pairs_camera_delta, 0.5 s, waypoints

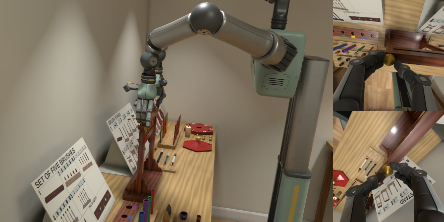R -59 -33 1611, -8 97 24, -83 7 -56, 24, tips 0 -21 145, 23 12 146, 0 21 146, -23 86 142. L -85 29 1371, -9 96 25, 12 -24 96, 22, tips 0 21 145, 23 -15 147, 0 -18 147, -23 -78 145. Base. Camera 743, 9 -96 -25

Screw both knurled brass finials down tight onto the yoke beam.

R: position x=-2 y=-1 z=-7 rotation rx=+4.8 ry=-60.6 rz=-15.2 grip=+8 thumb thumb_x=+0 thumb_y=-5 thumb_z=+0 index index_x=+0 index_y=+11 index_z=+0 middle middle_x=+0 middle_y=+3 middle_z=+0 ring ring_x=+0 ring_y=+18 ring_z=-14 | L: position x=-2 y=-5 z=+7 rotation rx=+5.9 ry=-60.4 rz=-16.1 grip=+10 thumb thumb_x=+0 thumb_y=+4 thumb_z=+0 index index_x=+0 index_y=-9 index_z=-1 middle middle_x=+0 middle_y=-6 middle_z=-1 ring ring_x=+0 ring_y=-23 ring_z=-14 | base forward=+0 left=+0 turn_left=+0.0
